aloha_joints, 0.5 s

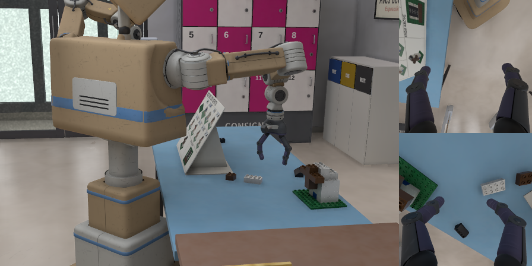R joints 103 45 -119 96 -68 6 54, 402 -358 109, 0 0 -100, 8 100 0, 77, tips 0 -47 146, 0 47 146. L joints 140 35 -115 128 -69 33 150, 309 239 295, 0 0 -100, -86 50 0, 126, tips 0 75 146, 0 -73 147. Torso joints 481. Base. Camera -1145 -1106 629, 80 55 -24, 57 -82 1
[2.436, 0.603, -2.013, 2.228, -1.212, 0.568, 2.620, 1.00, 0.000, 0.075, 0.146, 0.000, -0.073, 0.147, 1.803, 0.791, -2.083, 1.680, -1.194, 0.100, 0.949, 0.61, 0.000, -0.047, 0.146, 0.000, 0.047, 0.146, 0.481, 0.000, 0.000, 0.000]

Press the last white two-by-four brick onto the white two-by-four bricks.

[2.444, 0.604, -2.009, 2.227, -1.215, 0.578, 2.618, 1.00, 0.000, 0.075, 0.146, 0.000, -0.073, 0.147, 1.726, 0.568, -2.110, 1.662, -1.091, 0.068, 0.826, 0.61, 0.000, -0.047, 0.146, 0.000, 0.047, 0.146, 0.478, 0.000, 0.000, 0.000]
